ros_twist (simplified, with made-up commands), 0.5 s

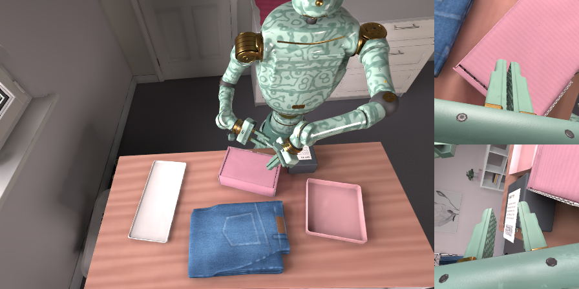R 357 -174 132, 51 84 -18, 33 -38 -86, 27. L 494 -170 151, 13 -55 -82, -97 -24 0, 3. Base. Camera 1020 -289 1038, -58 -9 -81, -2 100 -9

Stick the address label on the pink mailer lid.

right_twist: {linear: {x: -0.126, y: 0.160, z: -0.087}, angular: {x: 0.63, y: 0.53, z: -0.42}}
right_gripper: {position: 0.030}
left_twist: {linear: {x: 0.000, y: 0.000, z: -0.001}, angular: {x: 0.00, y: 0.00, z: 0.00}}
left_gripper: {position: 0.007}
cmd_vel: {linear: {x: 0.000, y: 0.000}, angular: {z: 0.000}}
